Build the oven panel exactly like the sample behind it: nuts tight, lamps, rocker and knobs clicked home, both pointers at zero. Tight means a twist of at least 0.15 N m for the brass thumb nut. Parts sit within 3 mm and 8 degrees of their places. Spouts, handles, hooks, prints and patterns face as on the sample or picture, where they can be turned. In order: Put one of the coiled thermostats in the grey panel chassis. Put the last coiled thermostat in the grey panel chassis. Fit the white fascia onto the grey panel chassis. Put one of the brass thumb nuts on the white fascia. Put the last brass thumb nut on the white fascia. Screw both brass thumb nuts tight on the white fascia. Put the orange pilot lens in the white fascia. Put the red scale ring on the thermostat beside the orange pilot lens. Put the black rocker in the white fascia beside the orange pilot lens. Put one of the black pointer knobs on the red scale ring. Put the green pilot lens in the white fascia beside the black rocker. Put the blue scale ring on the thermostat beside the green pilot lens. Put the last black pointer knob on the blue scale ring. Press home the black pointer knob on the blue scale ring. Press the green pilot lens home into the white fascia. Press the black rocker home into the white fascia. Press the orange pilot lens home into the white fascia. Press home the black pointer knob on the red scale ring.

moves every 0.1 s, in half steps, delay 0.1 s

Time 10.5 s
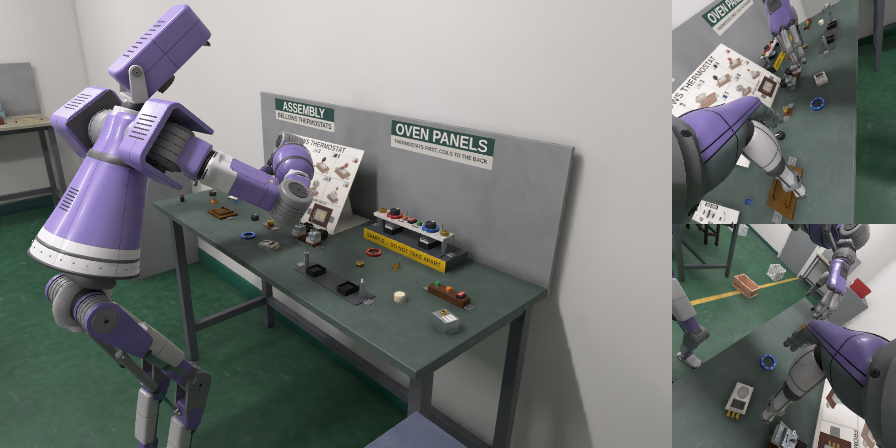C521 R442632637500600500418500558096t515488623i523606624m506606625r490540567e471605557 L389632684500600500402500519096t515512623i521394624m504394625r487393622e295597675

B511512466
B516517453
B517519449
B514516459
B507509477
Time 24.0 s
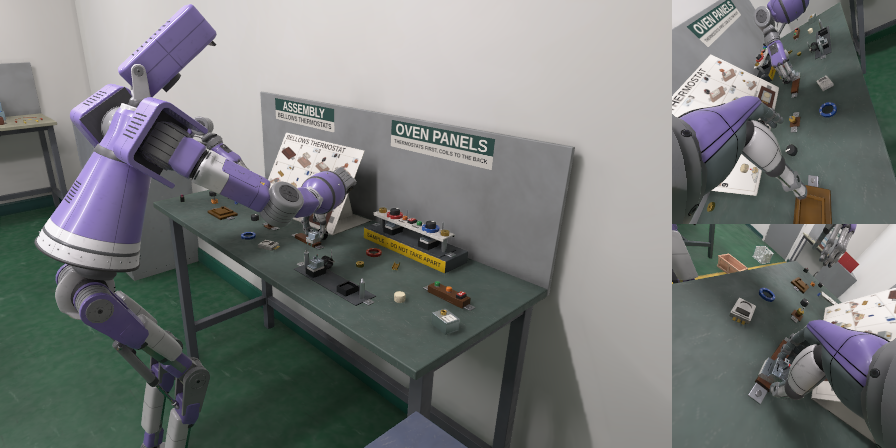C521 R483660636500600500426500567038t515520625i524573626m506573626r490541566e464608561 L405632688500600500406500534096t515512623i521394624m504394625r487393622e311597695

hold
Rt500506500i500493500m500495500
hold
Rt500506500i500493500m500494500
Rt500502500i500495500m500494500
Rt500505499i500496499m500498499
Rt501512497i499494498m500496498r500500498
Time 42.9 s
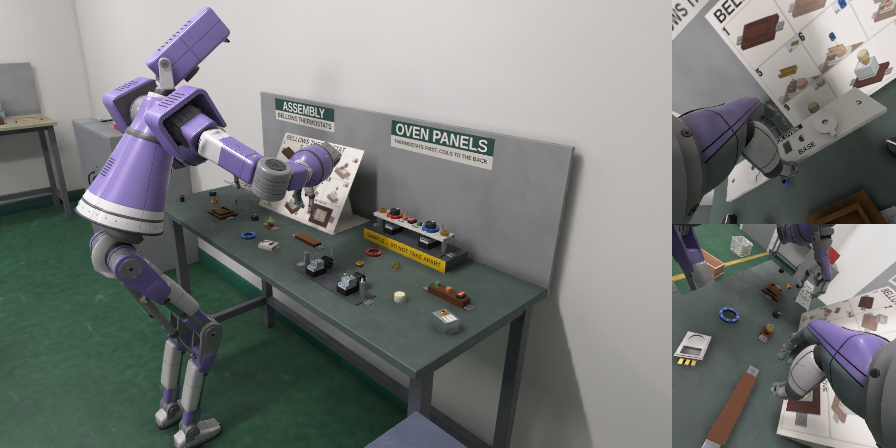C521 R475643653500600500436500577037t515521624i524573625m506573625r490540566e458595573 L412646727500600500423500436047t514484624i524422625m506422625r490457555e328626737

B497484500
B496482500
B496480500
B495478500
Lt502479496i498509499 B495476500
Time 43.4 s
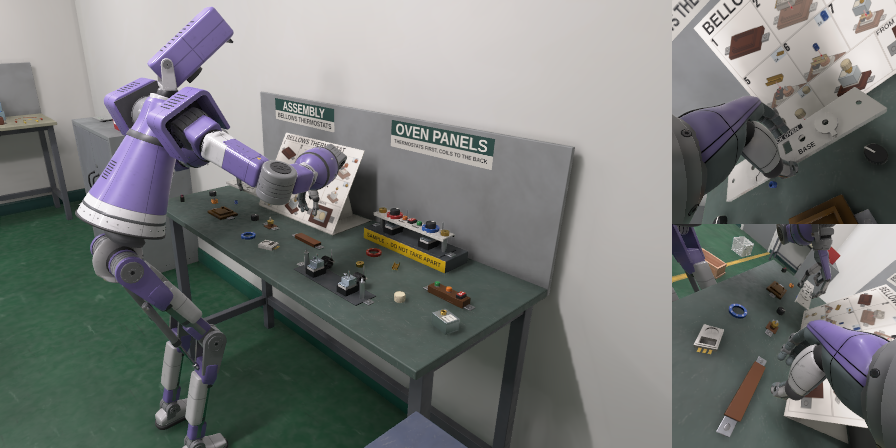C521 R479643645500600500436500577037t515521624i524573625m506573625r490540566e462595565 L416646720500600500423500436047t514484624i524422625m506422625r490457555e332626730

B494474500
B494473500
B494472500
B493470500
B493468501
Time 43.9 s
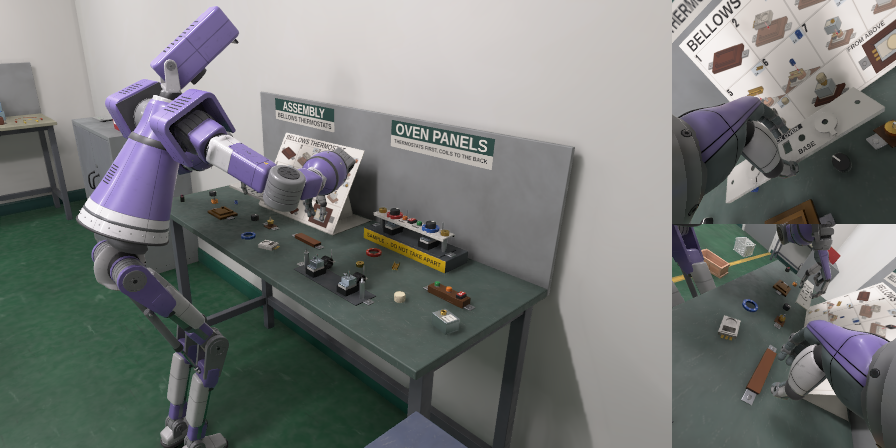C521 R485643633500600500436500577037t515521624i524573625m506573625r490540566e468595553 L423646708500600500423500436047t515484624i523422625m506422625r490457555e339626718

B493466501
B493465500
B492464500
B491462500
B491461500
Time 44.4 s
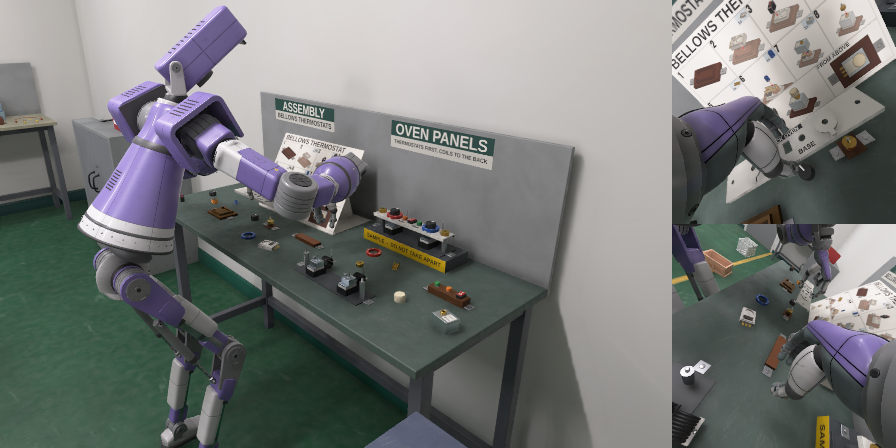C521 R494643617500600500436500577037t515521624i524573625m506573625r490540566e477595537 L431646692500600500423500436047t515484624i523421625m506422625r490457555e347626702

B492461500
B492459500
B491459500
B490458500
B490458500
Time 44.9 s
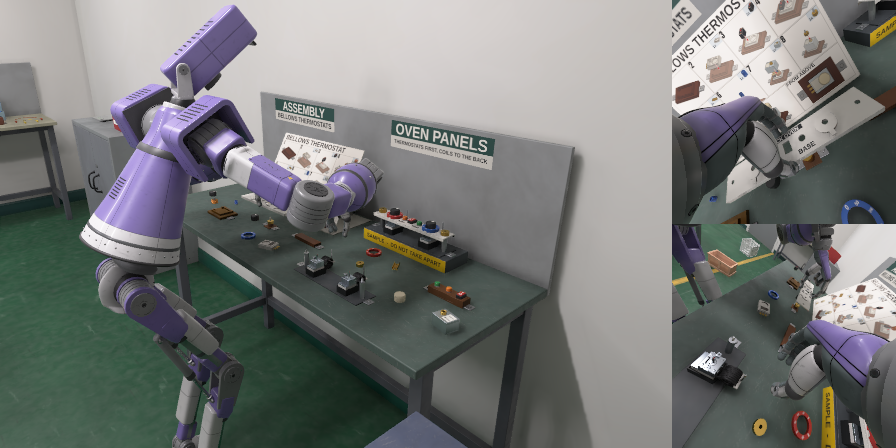C521 R504643599500600500436500577037t515521624i524573625m506573625r490540566e486595519 L441646674499600500423500436047t515484624i523421625m506422625r490457555e357626683

B491457500
B491458500
B491457501
B491457501
B491456500
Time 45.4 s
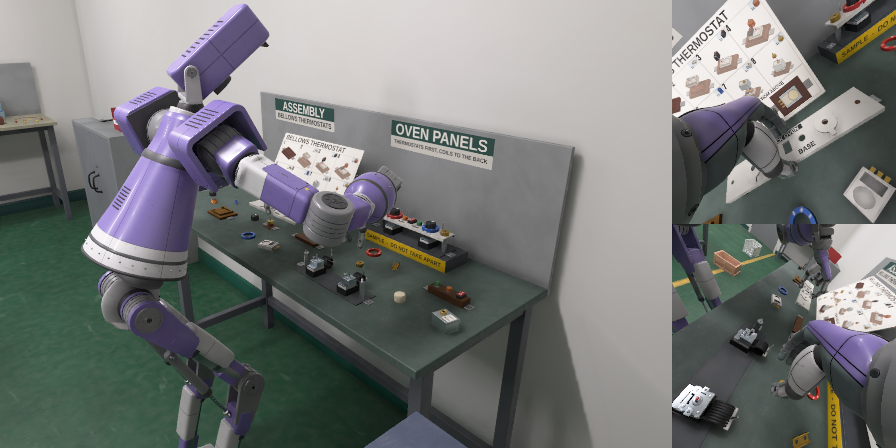C521 R514643579500600500436500577037t515521624i524573625m506573625r490540566e497595499 L451646654499600500423500436047t515484624i523421625m506422625r490457555e367626664

B490457500
B490457500
B491458500
B491458500
B491459500
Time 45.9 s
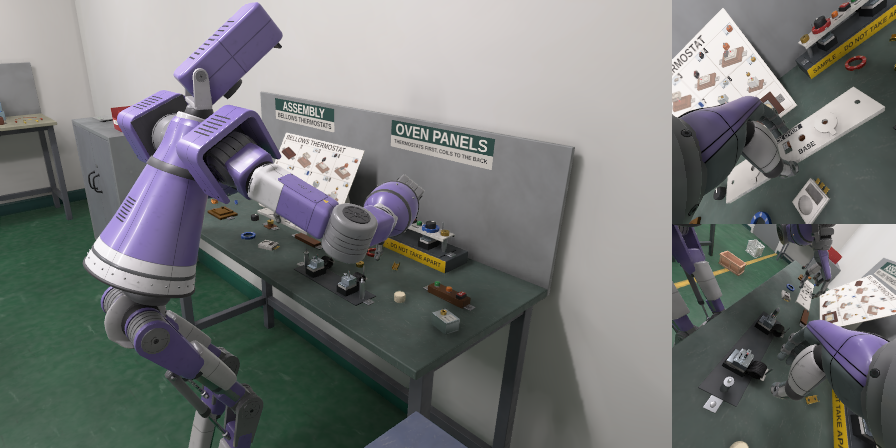C521 R524643559500600500436500577037t515521624i524573625m506573625r490540566e507595479 L461646634500600500423500436047t515484624i523421625m506422625r490457555e377626643

Lt500479496i500509499 B491460500
B492461500
B492462500
B492463500
B492464500
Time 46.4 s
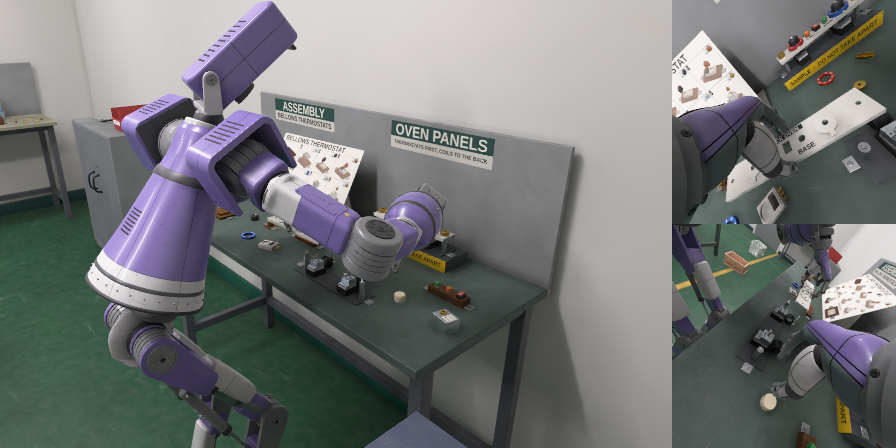C521 R533643542500600500436500577037t515521624i524573625m506573625r490540566e517595460 L470646617500600500424500436047t514484624i524422625m506422625r490457555e387626625

B492464501
B492465501
B493466500
B493469500
B494471500
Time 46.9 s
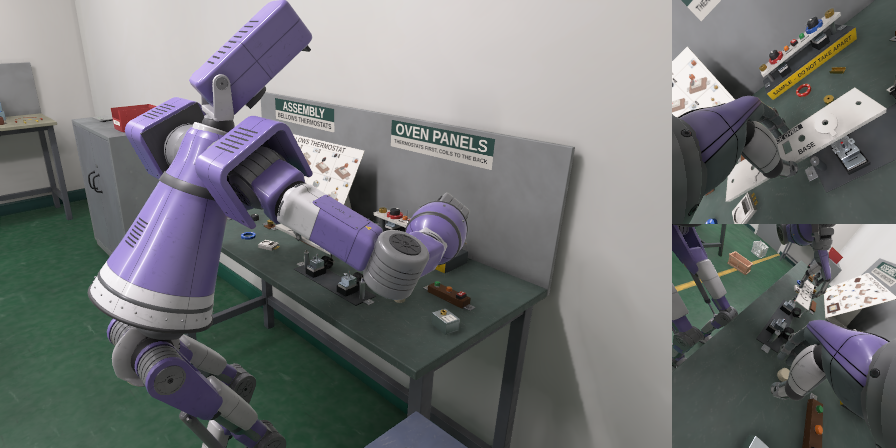C521 R543643524500600500436500576037t515521624i524573625m506573625r490540566e526595444 L480646598499600500424500435047t514484624i524422625m506422625r490457555e396626608

B494473500
B494474500
B495476500
B495478500
B496480500
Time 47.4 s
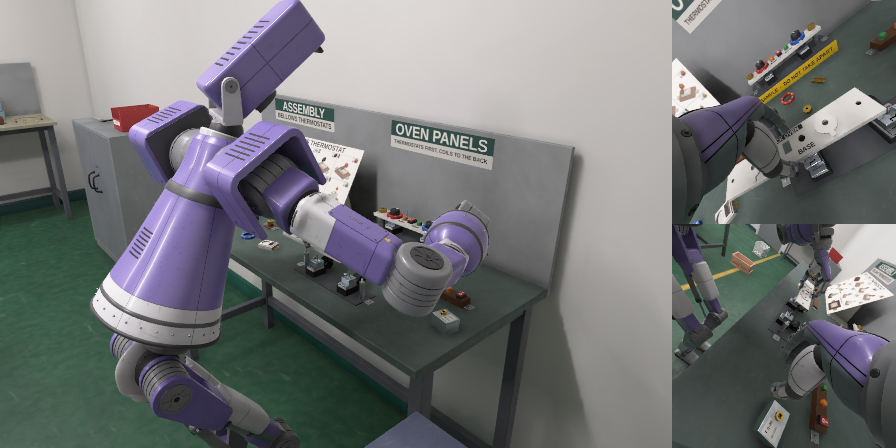C521 R550643511500600500436500576037t515521624i524573625m506573625r490540566e533595431 L487646586499600500424500435047t514484624i524422625m506422625r490457555e403626596

Lt502480496 B496481500
B496483500
B497485500
B497488500
B498490500
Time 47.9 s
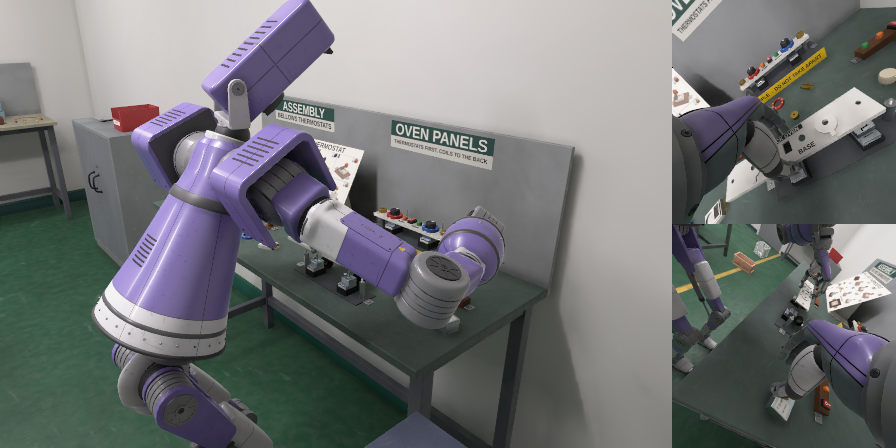C521 R554643504500600500436500576037t515521624i524573625m506573625r490540566e537595423 L491646578499600500424500435047t515484624i524422625m506422625r490457555e407626587

B498492500
R500500500 B499494500
hold
hold
hold
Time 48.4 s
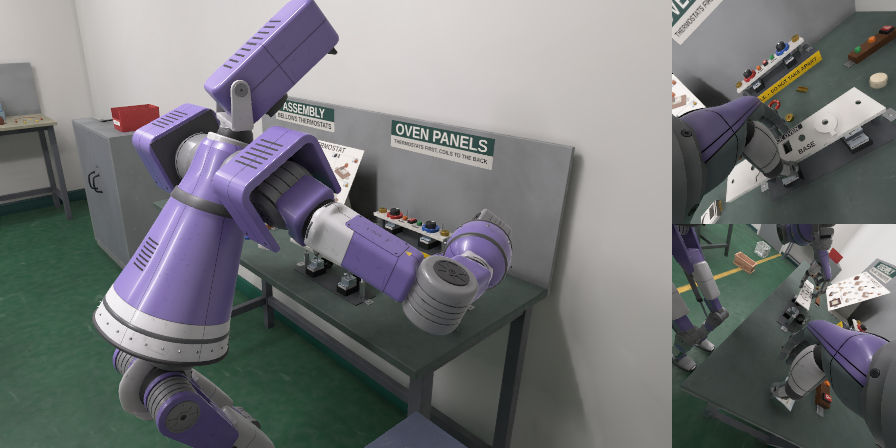C521 R556643499500600500436500576037t515521624i524573625m506573625r490540566e539595420 L493646574499600500424500435047t515484624i524422625m506422625r490457555e409626584

L510502487502500501500
L522506472
L526514468504502502500
L520520476
L511518485
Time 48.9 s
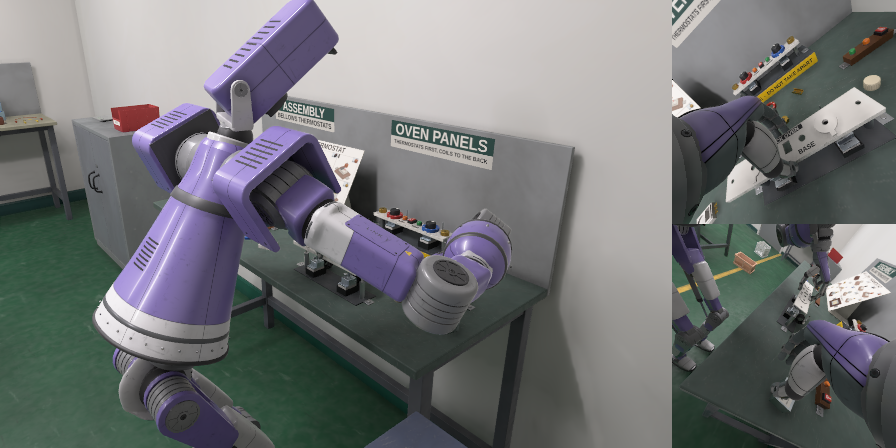C521 R556643500500600500436500576037t515521624i524573625m506573625r490540566e539595420 L496647570499600502423500436047t515484624i524422625m506422625r490457555e414628582

L503512493
L501506498
hold
hold
L499500502
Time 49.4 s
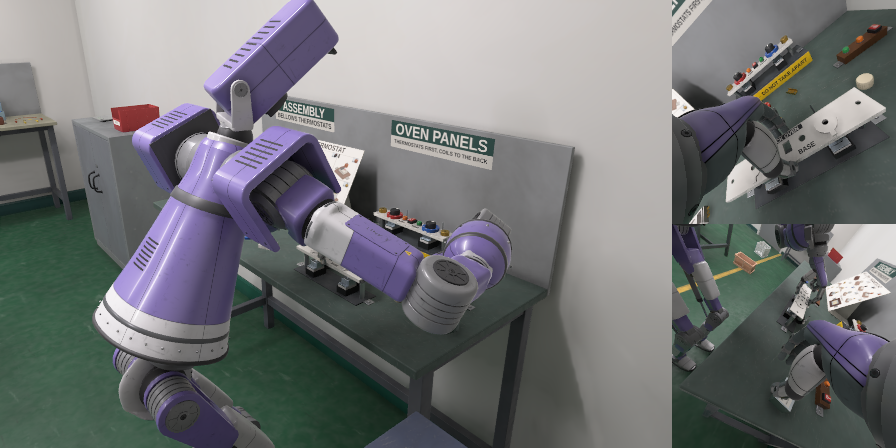C521 R556643500500600500436500576037t515521624i524573625m506573625r490540566e539595420 L498650568499600502423500436047t515484624i524422625m506422625r490457555e415630580

hold
hold
hold
L500504500
L500506500
L500510500
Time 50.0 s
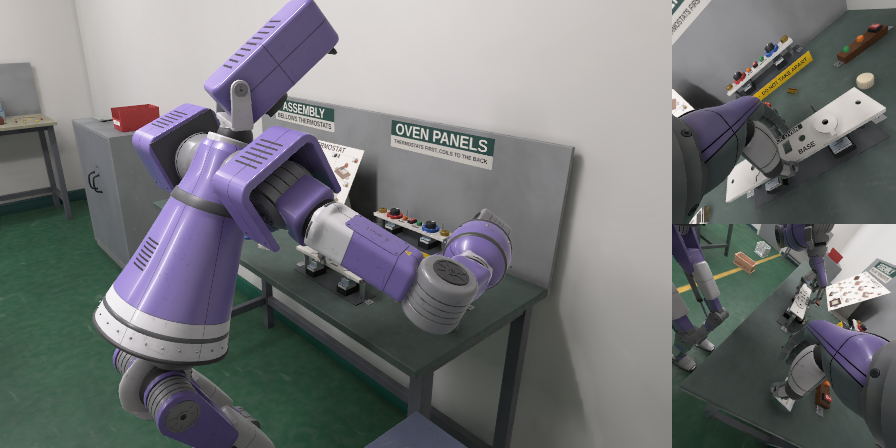C521 R556643500500600500436500576037t515521624i524573625m506573625r490540566e539595420 L498651569499600502423500436047t515484624i524422625m506422625r490457555e414630580

L500510500
L500512500
L500510500
L500510500
L500510500
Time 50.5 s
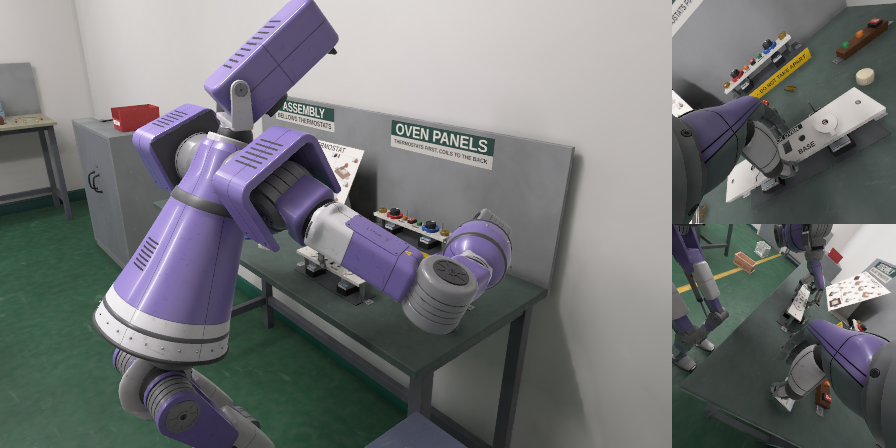C521 R556643500500600500436500576037t515521624i524573625m506573625r490540566e539595420 L498654569498600502423500436047t515484624i524422625m506422625r490457555e413630579

L500510500
L500508500
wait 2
Lt501484498i500507500m499509498
Lt500495500i500502500m500503500
Lt500501500i500499500m500499500
L500502500t500501500
Lt500501500i500498500m500498500
Lt500502500i500497500m500498500
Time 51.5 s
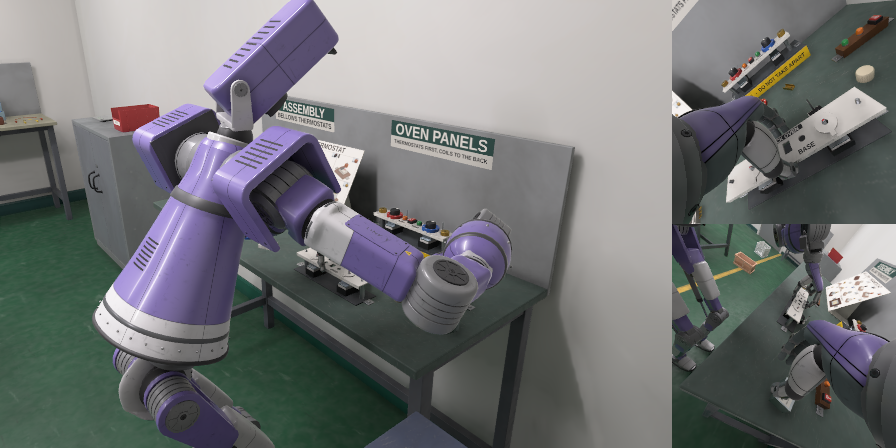C521 R556643500500600500436500576037t515521624i524573625m506573625r490540566e539595420 L498655569499600502423500436051t515486624i524420625m506420625r490457555e412630579

Lt500505500i500495500m500495500r500501502
Li500497500r500501505
Lm500498500r500501505
Lt500501500r500501505
L500498500r500501505
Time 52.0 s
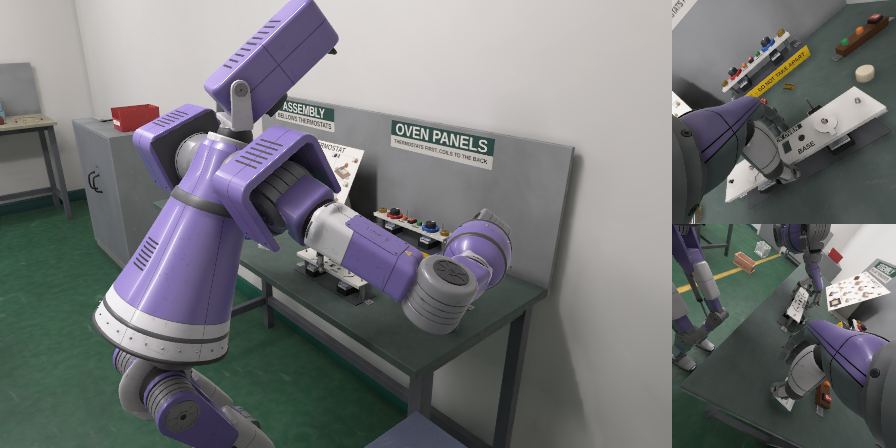C521 R556643500500600500436500576037t515521624i524573625m506573625r490540566e539595420 L498656569499600502423500436060t514491625i524416625m506416625r490458560e412630579

L500490500r500501504
L500478500r500501504
L500464500r500501502
L501456498
L500466500
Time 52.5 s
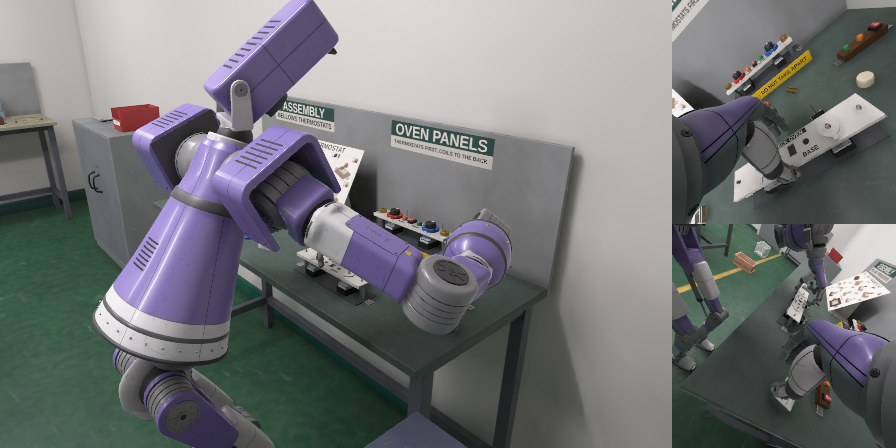C521 R556643500500600500436500576037t515521624i524573625m506573625r490540566e539595420 L498650569499600502423501436060t514491625i524416625m506416625r490460566e414630579

L500482500
hold
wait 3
B500501500
B501504500
B502507500
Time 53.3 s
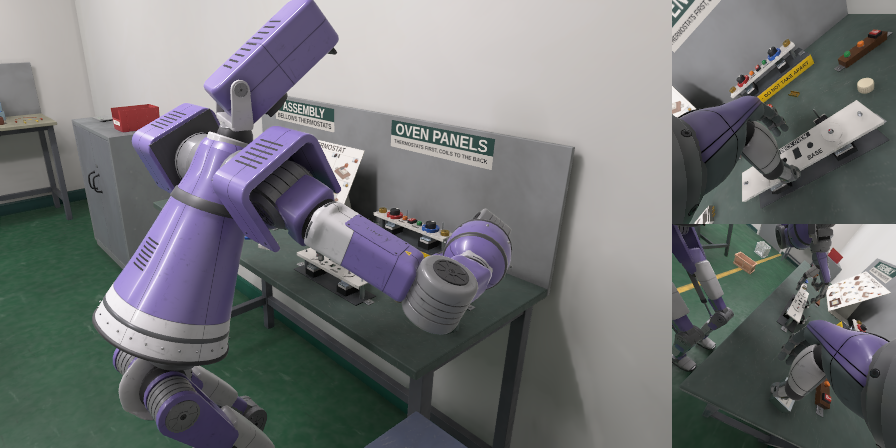C521 R556643500500600500436500576037t515521624i524573625m506573625r490540566e539595420 L498647568499600502423500436060t514491625i524416625m506416625r490460566e416630580

B502509500
B502511500
B503513500
B504515500
B504517500
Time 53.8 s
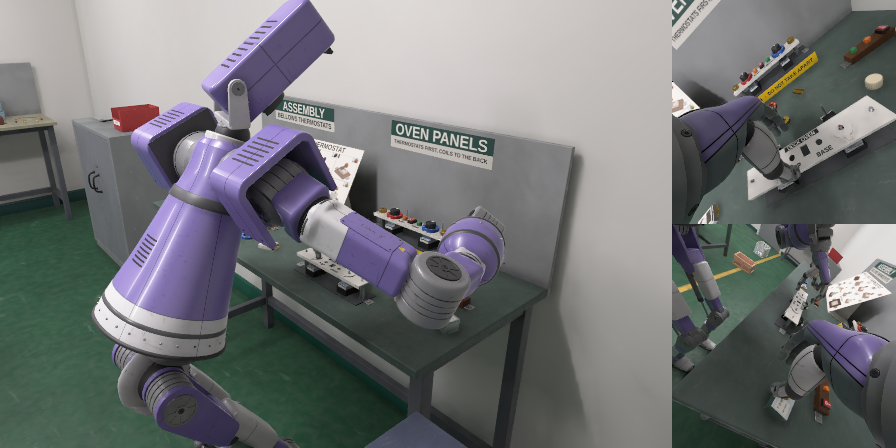C521 R554643504500600500436500576037t515521624i524573625m506573625r490540566e537595424 L495647573499600502423500436060t514491625i524416625m506416625r490460566e414630584

B504519500
B504521500
B505522500
B506524500
B506526500
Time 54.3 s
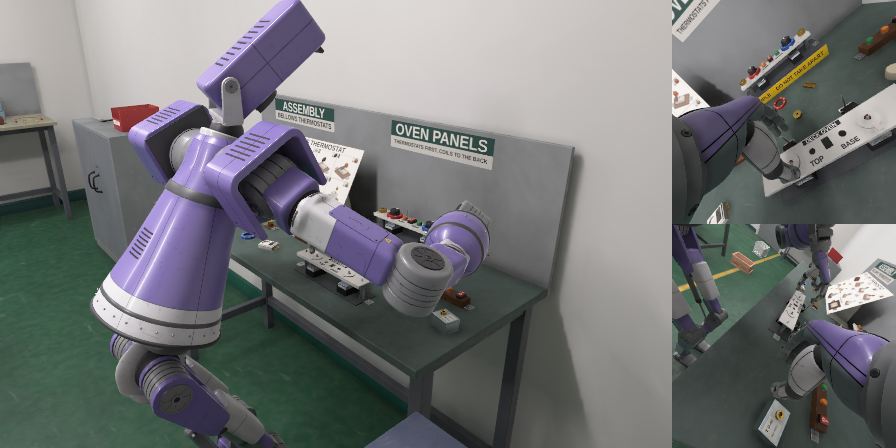C521 R549643513500600500436500576037t515521624i524573625m506573625r490540566e532595433 L490647582499600502423500436060t514491625i524416625m506416625r490460566e409630594

B506529499
B507530499
B507532500
B508533500
B508535500
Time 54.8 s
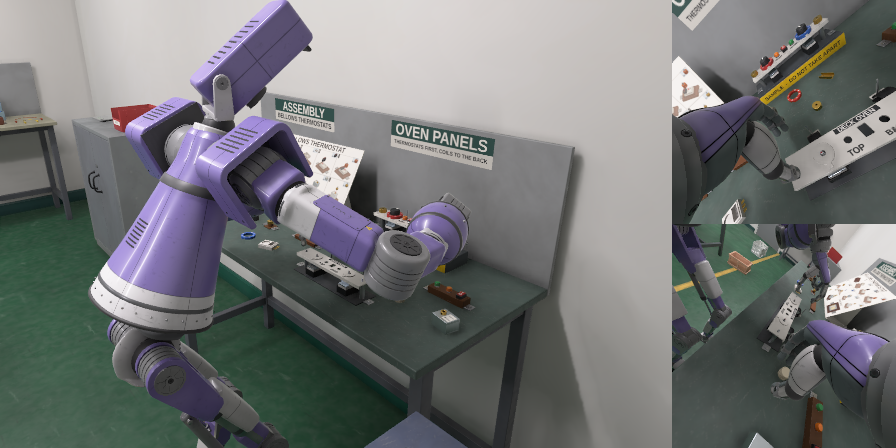C521 R542643526500600500436500577037t515521624i524573625m506573625r490540566e525595446 L484647595499600502423500436060t514491625i524416625m506416625r490460566e402630607

B508536500
B508536500
B508537500
B509538500
B509539500
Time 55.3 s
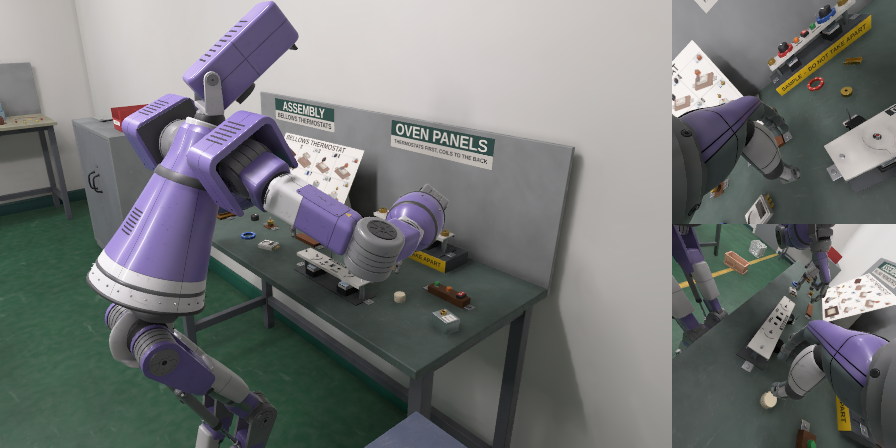C521 R533643543500600500436500577037t515521624i524573625m506573625r490540566e516595463 L475647612499600502423500436060t514491625i524416625m506416625r490460566e394630624

B509541499
B509542499
B510543500
B510542500
L502500501 B510542500
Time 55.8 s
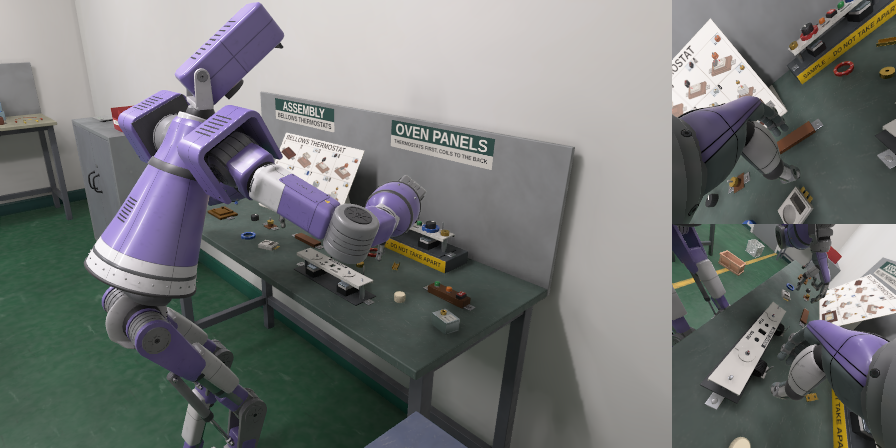C521 R523643562500600500436500577037t515521624i524573625m506573625r490540566e506595482 L465647631499600502423500436060t514491625i524416625m506416625r490460566e384630643

B510543500
B510543500
B510543500
B509543499
B509543500
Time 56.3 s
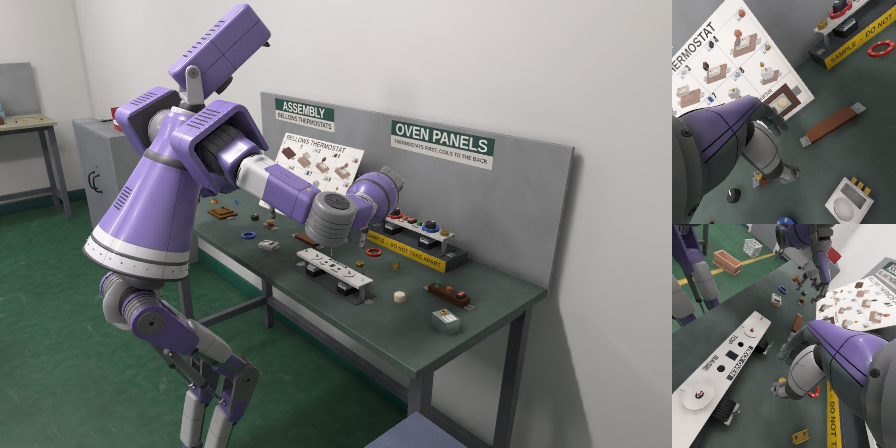C521 R513643582500600500436500577037t515521624i524573625m506573625r490540566e496595502 L455647651499600502423500436060t514491625i524416625m506416625r490460566e374629663

B510543500
B510542500
B509541499
B509541500
B509540500
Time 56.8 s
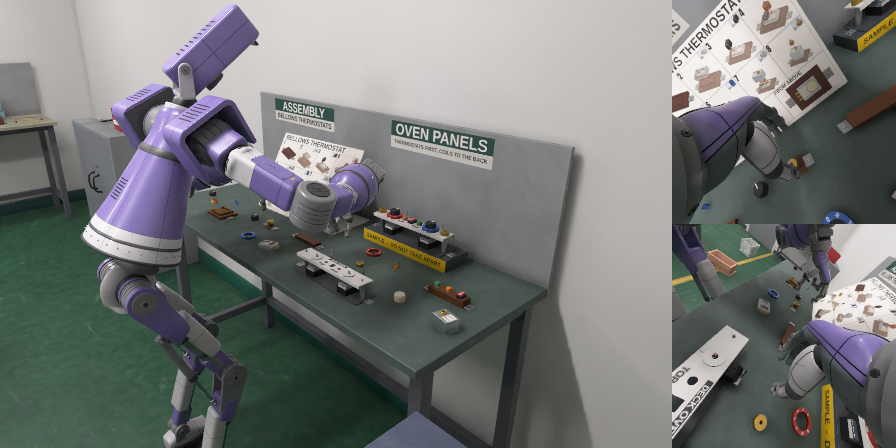C521 R503643602500600500436500577037t515521624i524573625m506573625r490540566e486595522 L445647671499600502423500436060t514491625i524416625m506416625r490460566e364629683

B509539500
B509538499
B509537500
B508536500
B508535500
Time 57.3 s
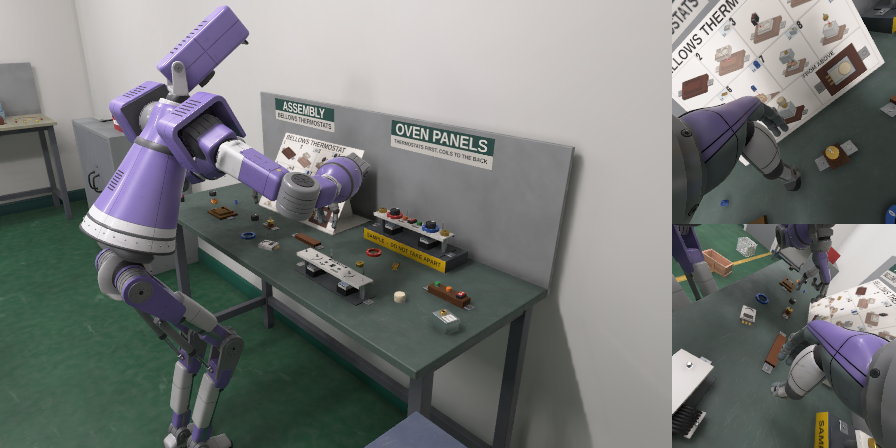C521 R494643620500600500436500577037t515521624i524573625m506573625r490540566e476595540 L436647689499600502423500437060t514491625i524416625m506416625r490460566e354629701

B507533500
B507532500
B507531500
B507528499
B506527500
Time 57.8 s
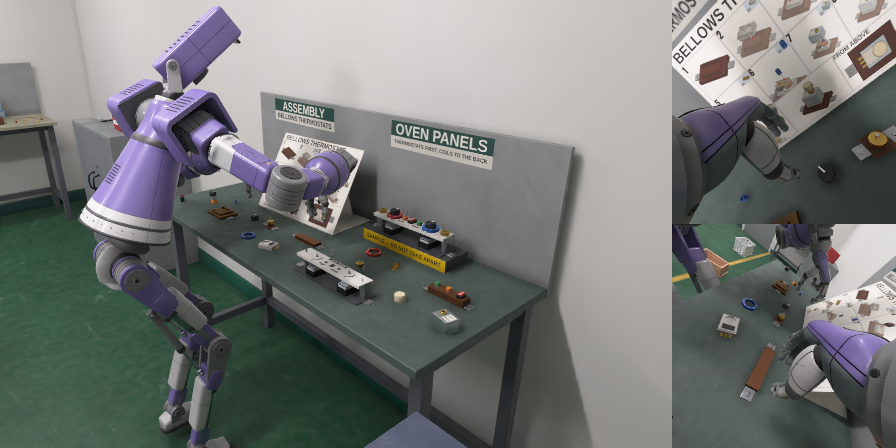C521 R485643636500600500436500577037t515521624i524573625m506573625r490540566e468595555 L428647705499600502423500437060t514491625i524416625m506416625r490460566e346629717

B505525500
B505523500
B505521500
B505519500
B504518500
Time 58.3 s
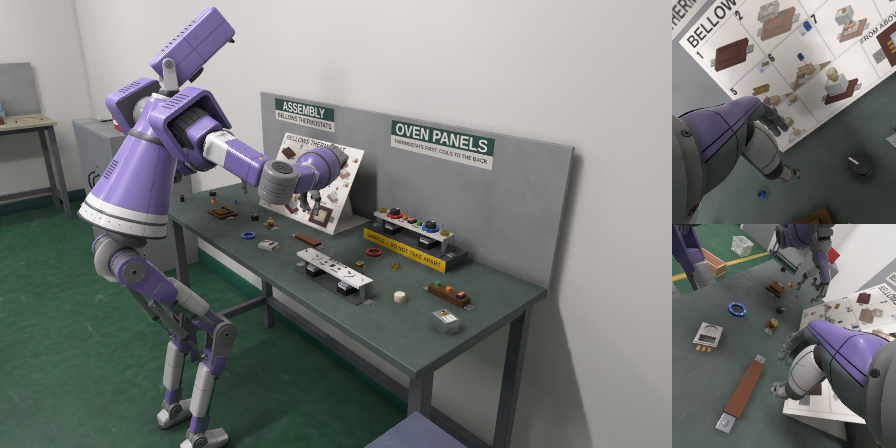C521 R480643647500600500436500577037t515521624i524573625m506573625r490540566e462595567 L422647716499600502423500437060t514491625i524416625m506416625r490460566e340629728

B503516500
B503514500
B503511500
B502508500
B501506500
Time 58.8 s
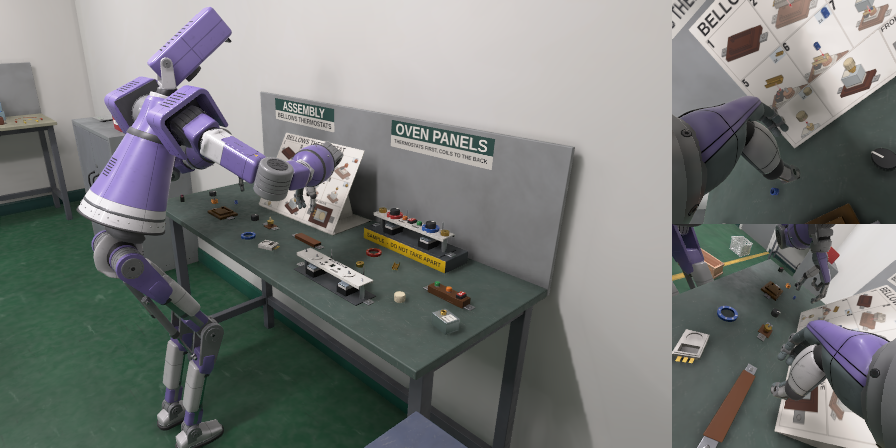C521 R476643654500600500436500577037t515521624i524573625m506573625r490540566e459595574 L418647723499600502423500437060t514491625i524416625m506416625r490460566e337629735

B501505500
hold
hold
hold
hold
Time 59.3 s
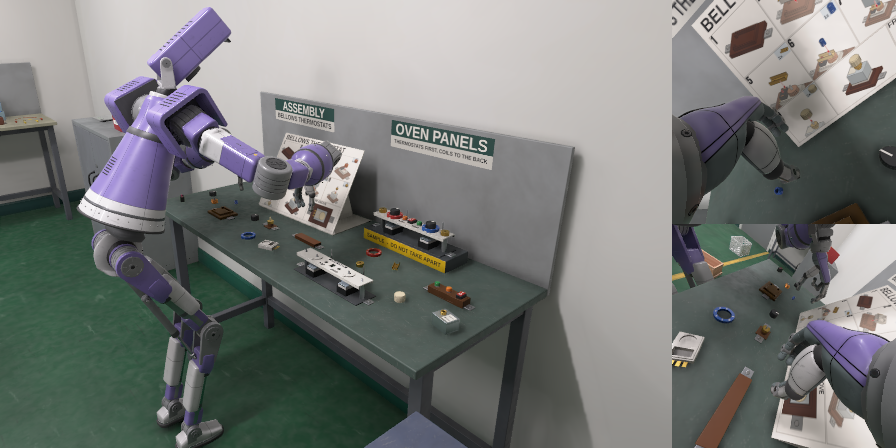C521 R475643656500600500436500577037t515521624i524573625m506573625r490540566e458595576 L417647725499600502423500437060t514491625i524416625m506416625r490460566e336629737

hold
hold
L498500514500506500500t501497500i500503500m500503500
L497502531500512500500t501491500i500509500m500509500
L494504557500522500500t500489500i500512500m500511500
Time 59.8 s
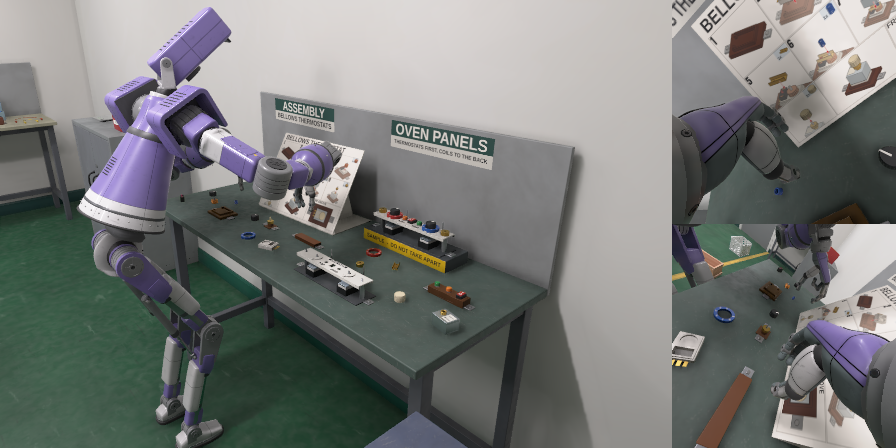C521 R475643656500600500436500577037t515521624i524573625m506573625r490540566e458595576 L417647726499600502422500438059t515491625i524416625m506417625r490460566e335629738

L491504577500530500500t500497500i500501500m500501500
L489502592501536498500t500491499i499504499m500504499r500500498
L490502592501536498500t500498500i500502500m500503500r500500501
L502506591503536499500t500496500r500500501
L516510585503536499500t500495500i500503500m500503500r500500501
